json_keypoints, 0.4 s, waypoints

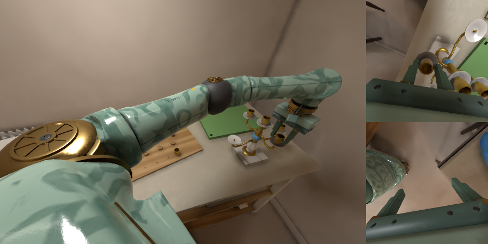R 304 -399 771, 0 0 -100, 58 -82 0, 110. L 617 91 1017, -1 0 -100, 19 98 0, 38. Base. Head 50 41. Camera 118 64 1389, 48 58 -66, 77 -64 0
{"right": {"points": [303.8, -399.4, 891.5, 266.3, -346.4, 771.4, 341.6, -452.4, 771.5]}, "left": {"points": [617.6, 91.3, 1136.6, 622.3, 120.1, 1016.6, 611.3, 62.9, 1016.5]}, "base": [0.0, 0.0, 0.000], "head": [0.874, 0.717]}

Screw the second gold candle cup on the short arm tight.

{"right": {"points": [303.3, -398.8, 891.9, 266.7, -345.7, 771.6, 341.0, -452.4, 772.2]}, "left": {"points": [617.5, 91.6, 1136.8, 597.8, 113.6, 1016.9, 635.6, 69.1, 1016.7]}, "base": [-0.4, 0.3, -0.001]}
